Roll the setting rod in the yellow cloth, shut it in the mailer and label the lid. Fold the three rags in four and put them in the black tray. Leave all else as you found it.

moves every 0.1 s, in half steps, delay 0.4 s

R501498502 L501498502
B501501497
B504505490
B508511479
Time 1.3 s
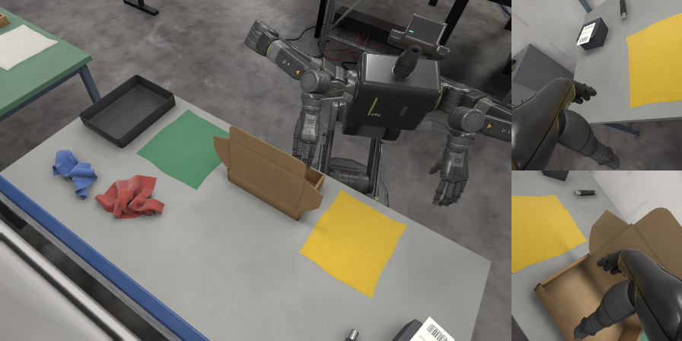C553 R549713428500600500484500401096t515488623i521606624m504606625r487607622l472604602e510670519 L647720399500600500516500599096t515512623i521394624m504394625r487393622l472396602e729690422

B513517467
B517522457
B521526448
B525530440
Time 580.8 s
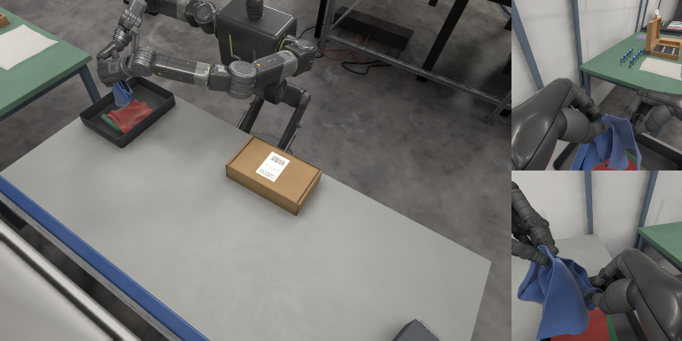C553 R370710512515578439409486460000t515538625i522550626m502548626r487547622l472549609e384695629 L379694497468576557594518529000t516464626i521448626m504449625r487453621l473451609e494678471

R505440509513478512500 L525474511511488504500
R505442509513478512500 L523476512511490504500
R504442507513480512500 L523476512510490502500
R504440507513480512500 L525474511510488502500
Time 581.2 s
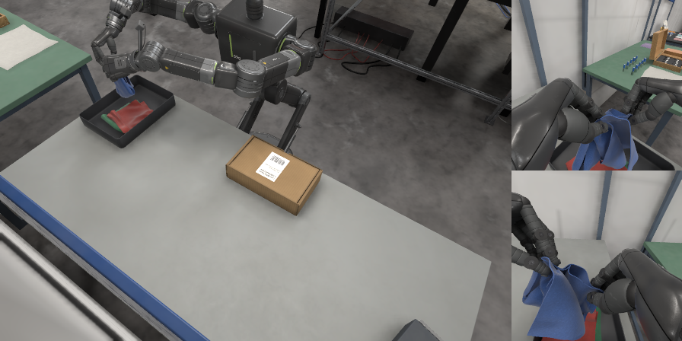C553 R370699514517585450418484445000t515538625i522550626m502548626r487547622l472549609e382695625 L383689499461571559591518538000t516464626i521448626m504449625r487453621l473451609e500673467

R506442508513478512500 L523474512510488502500
R506440508513478512500 L524474513511488504500
R506442508513478512500 L524476513511490504500
R505444509513480512500 L525476511508490504500e524446519
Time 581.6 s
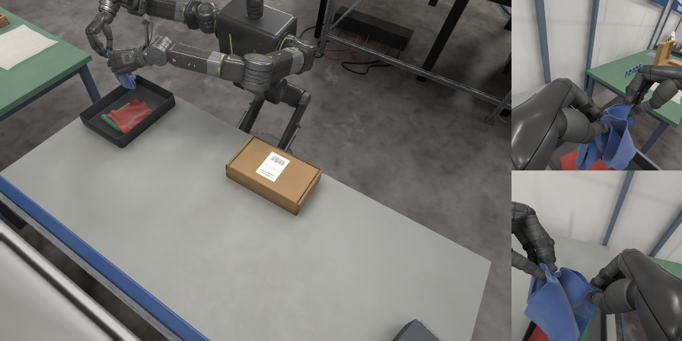C553 R371687517516591461429483432000t515538625i522550626m502548626r487547622l472549609e379696617 L387684502455565561587517546000t516464626i521448626m504449625r487453621l473451609e506666466

R504452507512484511500 L519480507507490502500
R505462506509488508500 L515484508506492500500
R504480505 L509492505
R501490502
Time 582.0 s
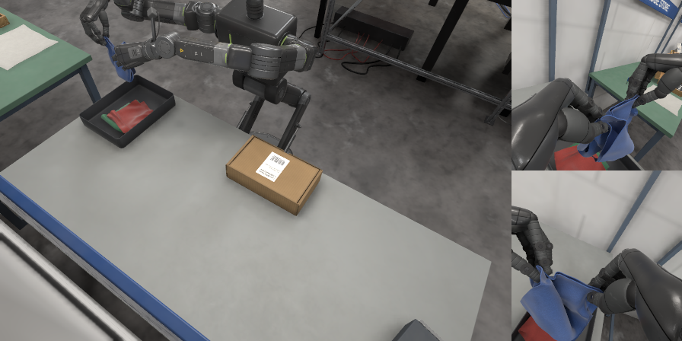C553 R371676519513595472443484420000t515539625i522550626m502548626r487547622l472549609e376693606 L391679504449559562583515554000t516464626i521448626m504449625r487453621l473451609e512656467

R501496502500500500500 L504500499500500500500
hold
hold
hold
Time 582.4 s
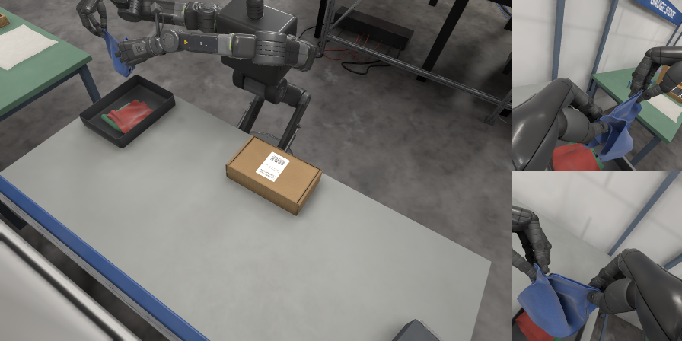C553 R372670520510597478449486415000t515539625i522550626m502548626r487547622l472549609e375689598 L393677505445557561580514558000t516464626i522448626m504449625r487452622l473451609e515648470

hold
hold
hold
hold
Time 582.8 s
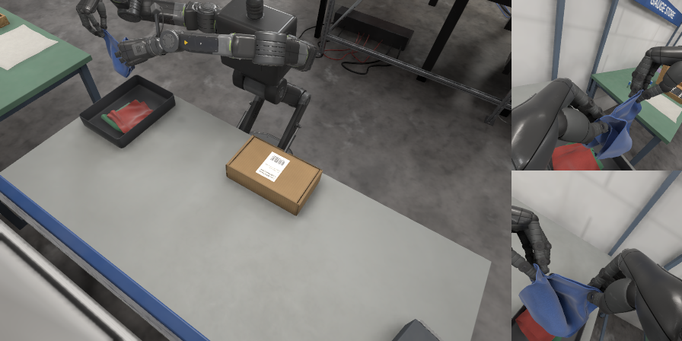C553 R372670520510597478450486415000t515539625i522550626m502548626r487547622l472549609e375689598 L393677505445557562580514558000t516464626i522448626m504449626r487452622l473451609e515648470

hold
hold
hold
hold
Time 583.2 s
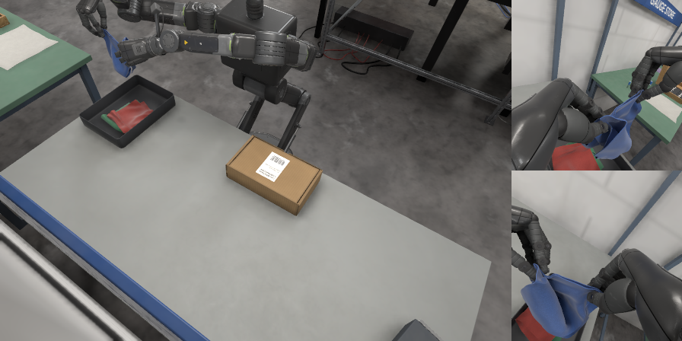C553 R372670520510597478450486415000t515539625i522550626m502548626r487547622l472549609e375689598 L393677505445557562580514558000t516464626i522448626m504449626r487452622l473451609e515648470

hold
hold
hold
hold
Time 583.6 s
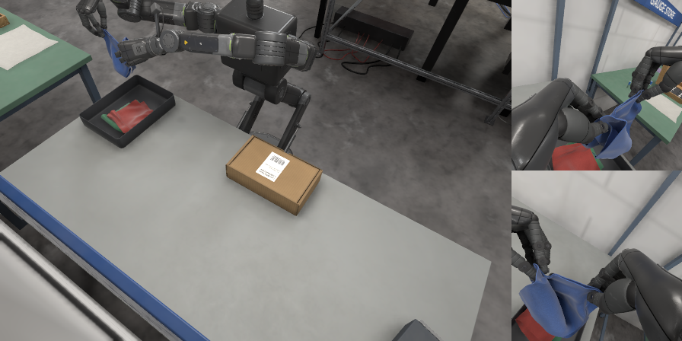C553 R372670520510597478450486415000t515539625i522550626m502548626r487547622l472549609e375689598 L393677505445557562580514558000t516464626i522448626m504449626r487452622l473451609e515648470

hold
hold
hold
hold
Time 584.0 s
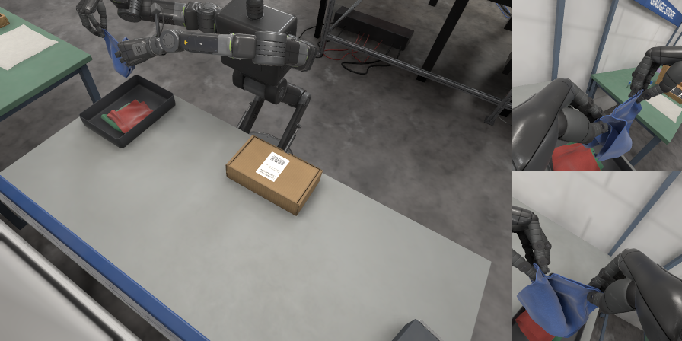C553 R372670520510597478450486415000t515539625i522550626m502548626r487547622l472549609e375689598 L393677505445557562580514558000t516464626i522448626m504449626r487452622l473451609e515648470

hold
hold
hold
hold
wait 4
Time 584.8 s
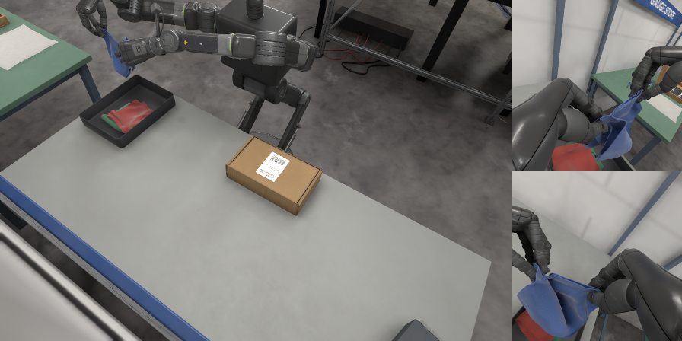C553 R372670520510597478450486415000t515539625i522550626m502548626r487547622l472549609e375689598 L393677505445557562580514558000t516464626i522448626m504449626r487452622l473451609e515648470

hold
Lt503463482i497521490r500501500
Lt501475489i499510496m500501498r499493502l497493502
Lt499501498i500489501m500486501r499482502l496482503
Lt498525500i500473500m500474500r500466500l499468501
Lt499532499i499471499m500470499r500474499l502469498
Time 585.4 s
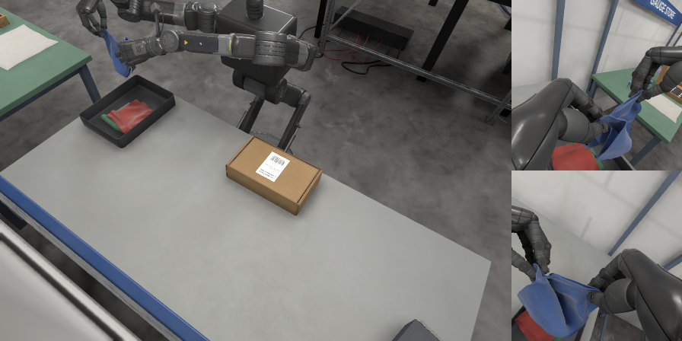C553 R372670520510597478450486415000t515539625i522550626m502548626r487547622l472549609e375689598 L393677505445557562580514558000t516464626i522448626m504449626r487452622l473451609e515648470

Li498479498m500479498r502485498
Lt500511499i499489498m500490499r501492499l502493498
Lr501495499l501498499
Li500498500
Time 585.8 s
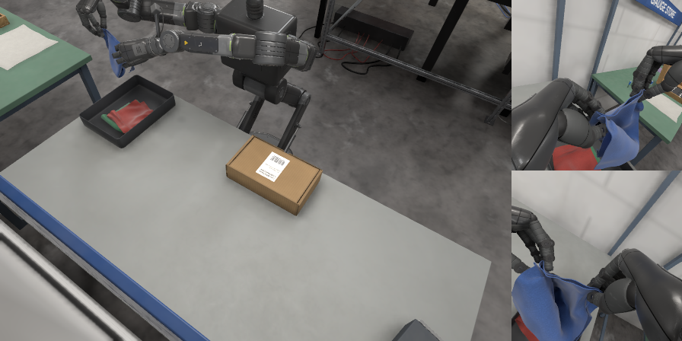C553 R371670520510597478449486415000t515539625i522550626m502548626r487547622l472549609e375689598 L393677505445557561580514558027t515473625i522432627m504431626r486428624l470427612e515648470

Lt500499500
Ll500499500
hold
hold
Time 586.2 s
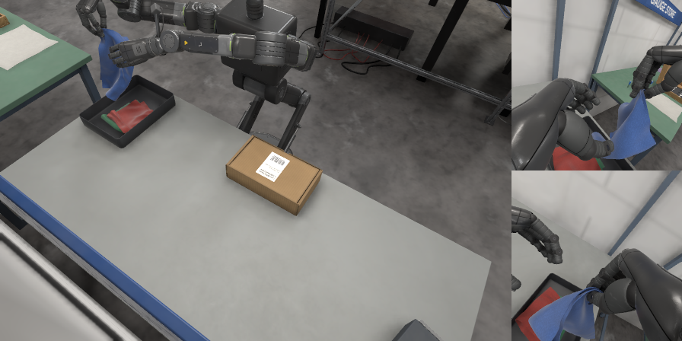C553 R371670520511597478449486415000t515539625i522550626m502548626r487547622l472549609e375689598 L393677505446557561580514558062t515492624i521416625m504415625r488416622l472414609e515648470

L504500499
L504504499
L509508498
L510512497
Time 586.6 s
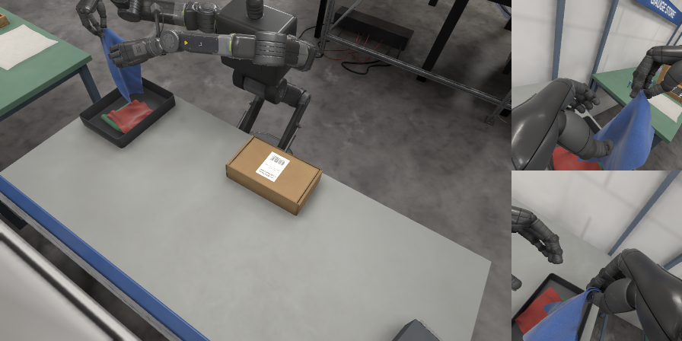C553 R371670520511597478449486415000t515539625i522550626m502548626r487547622l472549609e375689598 L393677505446557562580514558061t515491624i521416625m504415625r488415621l472413609e515648470

L512514495
L510514497
L509510498
L506506498
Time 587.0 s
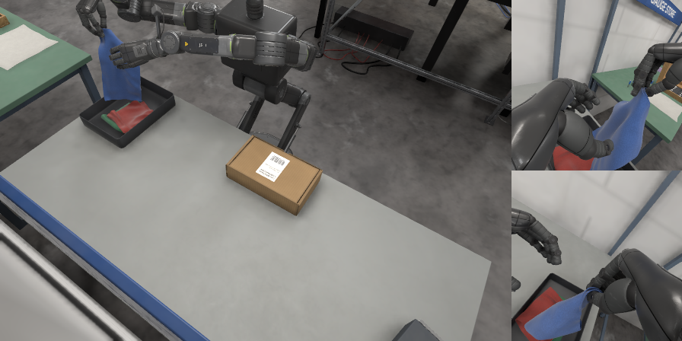C553 R371670520511597478449486415000t515539625i522550626m502548626r487547622l472549609e375689598 L393678505446557562580514558061t515491624i521416625m504415625r488415621l472413609e515648470

L504502499e502506496
Le499504498
hold
hold
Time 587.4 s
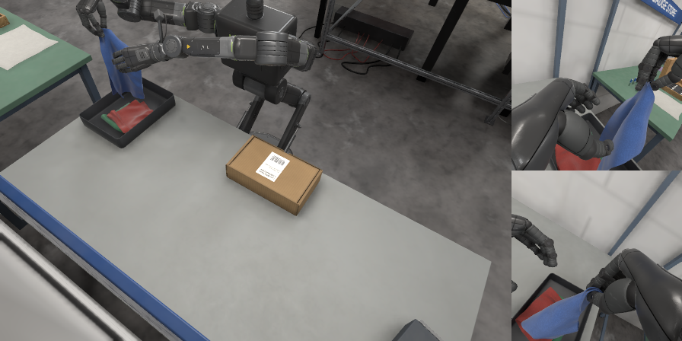C553 R371670520511597478449486415000t515539625i522550626m502548626r487547622l472549609e375689598 L394681504446557561580514558061t515491624i521416625m504415625r488415621l472413609e516648470

hold
R503498500
hold
hold
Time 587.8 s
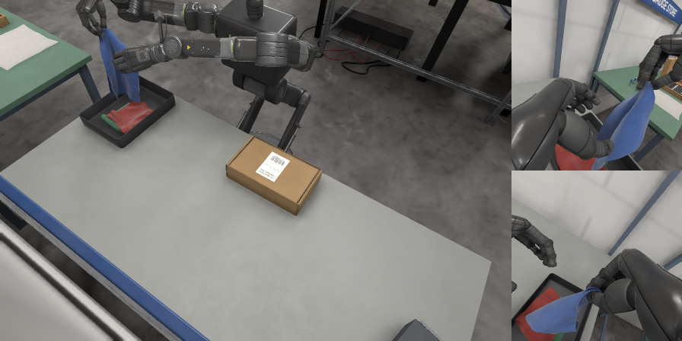C553 R371670520511597478449486415000t515539625i522550626m502548626r487547622l472549609e375689598 L395682504445557562580514558061t515491624i521416625m504415625r488415621l472413609e516649469

hold
hold
hold
hold
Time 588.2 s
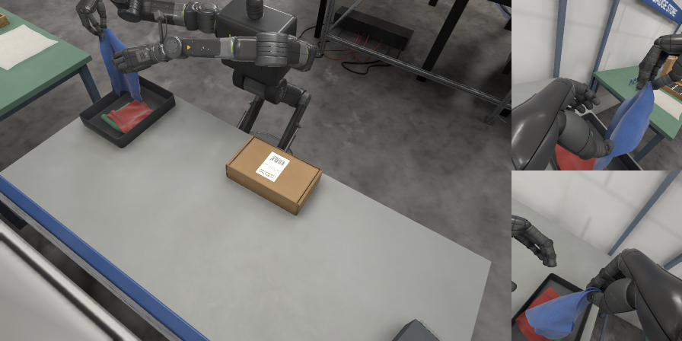C553 R371670520511597478449486415000t515539625i522550626m502548626r487547622l472549609e375689598 L395682504446557561580514558061t515491624i521416625m504415625r488415621l472413609e516649469

hold
hold
hold
hold
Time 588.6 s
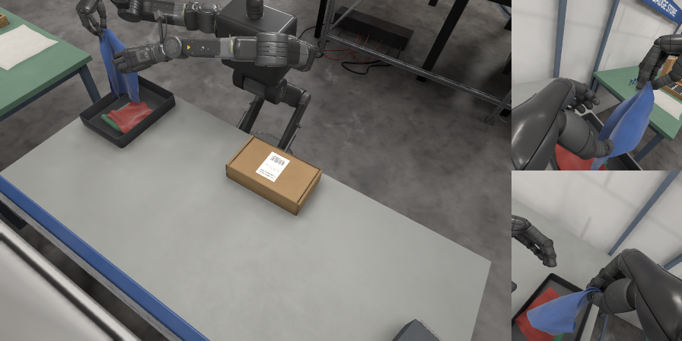C553 R371670520511597478449486415000t515539625i522550626m502548626r487547622l472549609e375689598 L395682504446557562580514558061t515491624i521416625m504415625r488415621l472413609e516649469

hold
hold
hold
hold
